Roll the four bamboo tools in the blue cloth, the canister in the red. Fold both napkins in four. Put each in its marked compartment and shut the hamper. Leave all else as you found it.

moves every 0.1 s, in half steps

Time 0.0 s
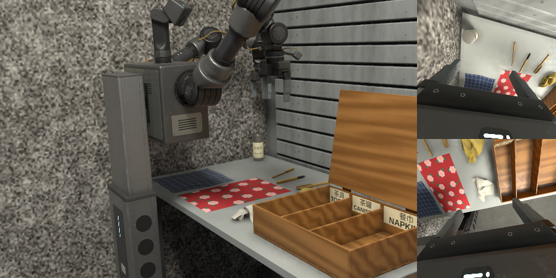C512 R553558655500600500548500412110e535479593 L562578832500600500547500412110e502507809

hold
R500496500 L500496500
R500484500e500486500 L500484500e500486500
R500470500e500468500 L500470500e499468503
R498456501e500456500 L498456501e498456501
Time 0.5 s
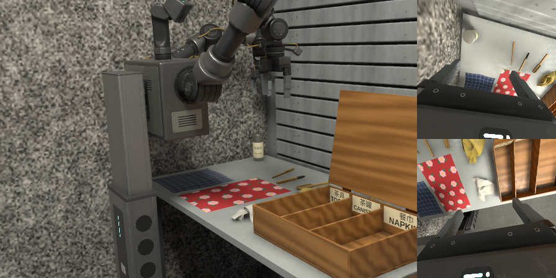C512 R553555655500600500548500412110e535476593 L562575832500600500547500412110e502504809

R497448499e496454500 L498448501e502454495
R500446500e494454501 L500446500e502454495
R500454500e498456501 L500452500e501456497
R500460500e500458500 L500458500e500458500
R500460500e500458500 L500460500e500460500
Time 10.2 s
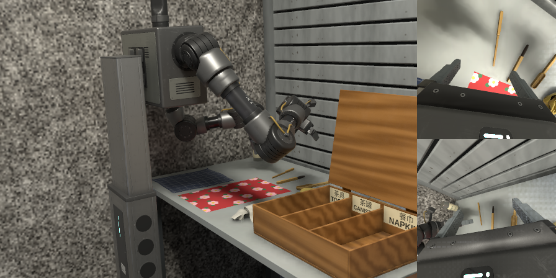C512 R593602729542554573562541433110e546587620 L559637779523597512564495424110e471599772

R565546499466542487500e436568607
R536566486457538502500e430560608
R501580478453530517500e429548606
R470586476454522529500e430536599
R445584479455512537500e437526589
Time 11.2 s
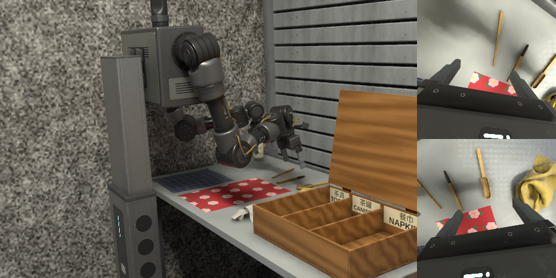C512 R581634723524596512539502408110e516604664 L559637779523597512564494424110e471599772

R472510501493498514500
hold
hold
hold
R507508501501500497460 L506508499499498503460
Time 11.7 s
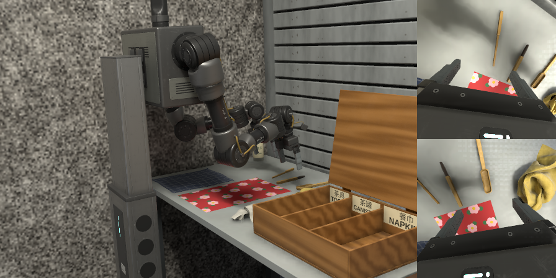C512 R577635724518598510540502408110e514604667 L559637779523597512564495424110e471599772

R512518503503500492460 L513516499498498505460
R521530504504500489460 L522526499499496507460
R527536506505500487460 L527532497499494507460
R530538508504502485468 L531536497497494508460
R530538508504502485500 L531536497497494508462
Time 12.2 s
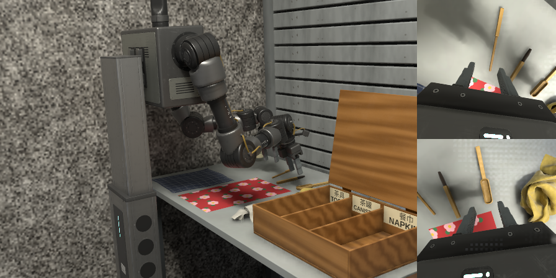C512 R583643725528595512539500408049e520604659 L565644778516598511568497426052e478595769

R527538507505500487500 L528536499497494508500
R526538508506500489500 L526536499499494507500
R523540507504500489500e519496485 L522538499498496505500
R520540506503500492500e515496493 L518540501499496503500
R514538507 L514538502
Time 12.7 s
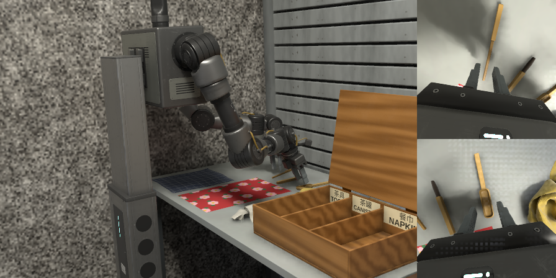C512 R590654727537592515539500408045e526602654 L571655778510599510571500430028e489588766

R511534506 L510534502500500500500
R507526506 L505526502
R504516505 L503518503
R501508502 L503508501
hold
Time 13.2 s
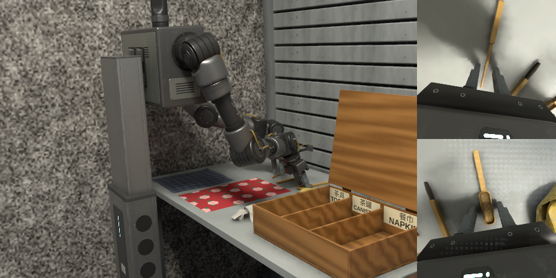C512 R591660728537591516539500408045e528601656 L573660779510599510571500430028e493585766

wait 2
R500500500
L498502501
hold
L500504500
hold
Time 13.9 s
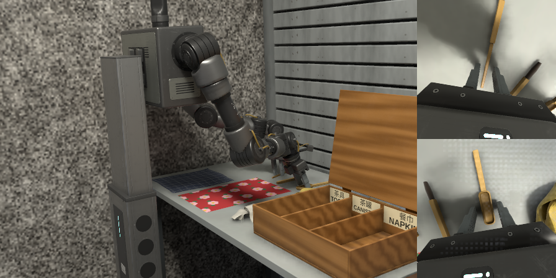C512 R591660728537591516539500408045e528601656 L573661779510599510571500430028e493585766

L500504500
hold
L500504500
Le501500508
L500502500
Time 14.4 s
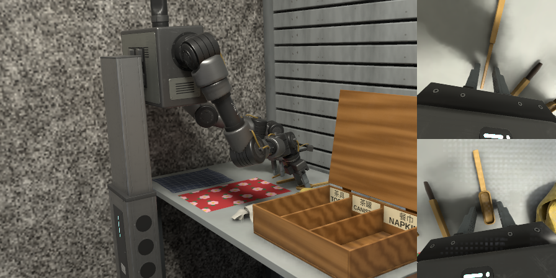C512 R591660728537591516539500408045e528601656 L573661779510599510571500430028e493585766

L500504500
L500506500
L500500500
hold
hold
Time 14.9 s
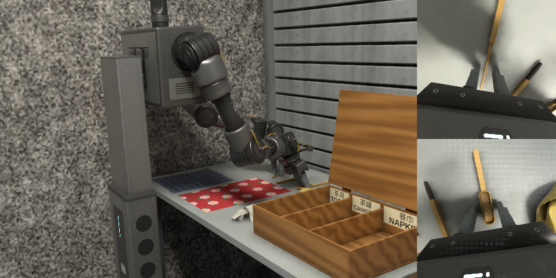C512 R591660728537591516539500408045e528601656 L573661779510599510571500430028e493585766

hold
hold
hold
R500502500500500500460 L499500503500500500472
R502506499500500500460
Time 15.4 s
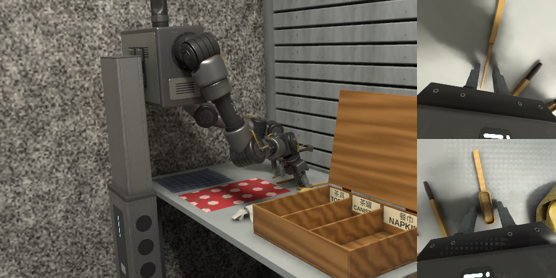C512 R591660728537591516539500408045e528601656 L573661779510599510571500430026e493585767

R501504497500500500460
R500502500500500500461
hold
R500500500
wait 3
R500496500 L500494500
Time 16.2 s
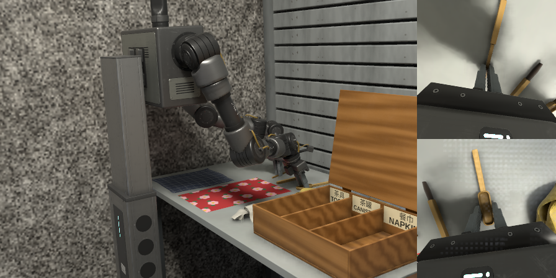C512 R591660728537591516539500408025e528601656 L573661779510599510571500430006e493585767

R500482500e500482500 L500482500e502480499
R500466500e500464500 L500466500e502462499
R498456501e500454500 L500456500e502452499
R497460499e500458500 L497460499e500458500
R500472500e500470500 L499472498e500470500
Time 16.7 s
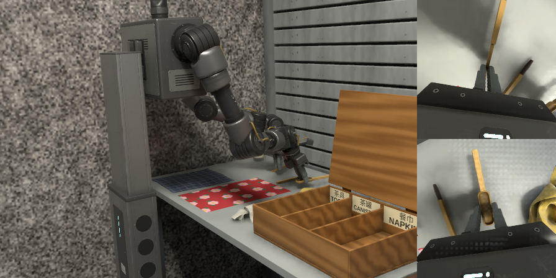C512 R591653728537591516539500408025e528593656 L573654779510599510571500430006e493577767

L500490500
hold
R500500500
hold
hold
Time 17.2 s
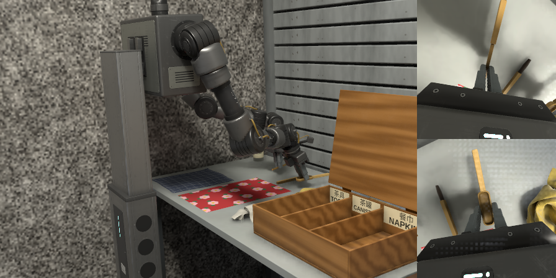C512 R592651728537592516539500408025e528592656 L573652779510599510571500430006e493575767

R495496498500496500500 L481492496500492500500
R489496496500490500500 L461488491500482500500
R483494492500484500500 L438482484500472500500
R481494491500482500500 L423476480500466500500
R478492490500480500500 L416478478500464500500
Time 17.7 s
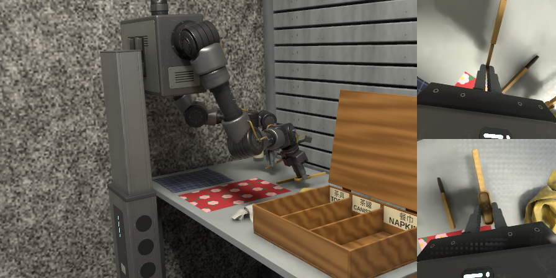C512 R589650727535592519548500412025e525593653 L562648776509599511582499443006e480585766

R478494490500480500500 L419482479501464502500
R479494492500480500500 L422488478499464503500
R479496492500480500500 L425494479499462503500
R479494492500480500500 L428498482500462500500
R478494490500480500500 L428498482500464500500
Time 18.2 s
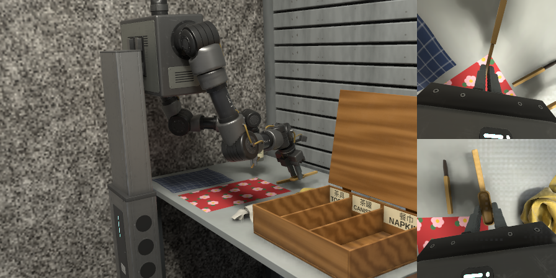C512 R583649724532592525563500422025e520595649 L542645771504599514596500473006e464592771

R479492492500480500500 L428500482498464501500
R476496491500480500500 L431498483499462503500
R479494492500480500500 L429500483501462502500
R478496490501480502500 L428500482501464502500
R478494490501480502500 L428500482500464500500
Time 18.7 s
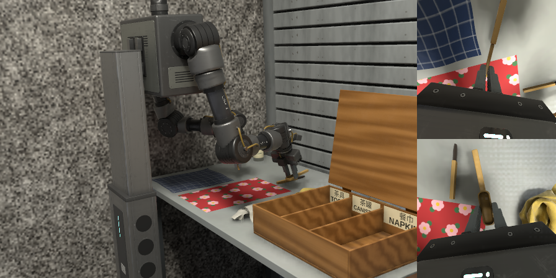C512 R578647722527591530575500434025e515597647 L525645767500599514600500502006e454594780

R476494491500480500500 L430498481500462500500
R476494491500480500500 L428498482498462501500
R478494490500480500500 L431498483498464501500
R481494491500482500500 L436498485501468502500
R484496494500484500500 L445498485501472502500
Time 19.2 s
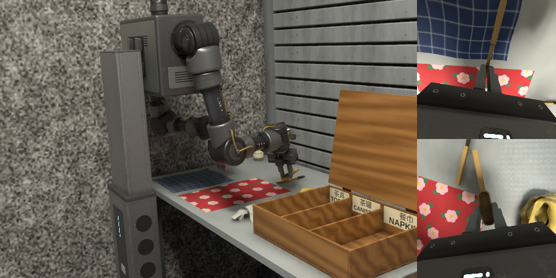C512 R572645719521591535586500448025e510598648 L507644762496599513594499534006e445594789

R487498495500488500500 L460500489498478501500
R491498495500492500500 L473500493498484501500
L484500494
R500498500501498502500
hold
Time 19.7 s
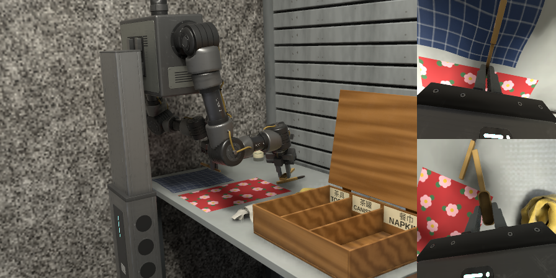C512 R570645718518591536589500455025e509598649 L499644759493599512588500548006e442593791

L501500502
hold
Le494502496
Le480508485
Le469512474
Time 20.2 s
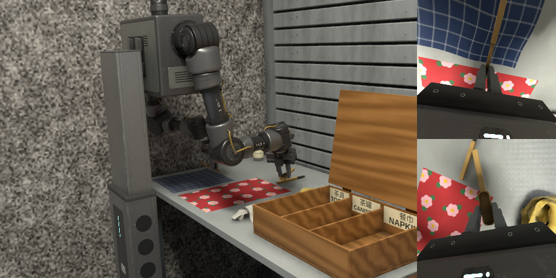C512 R570645718518591537590501456025e509598650 L499644760493599512588500548006e440594790

Le464512468
Le466512467
Le469510466
Le473510464
Le477508469
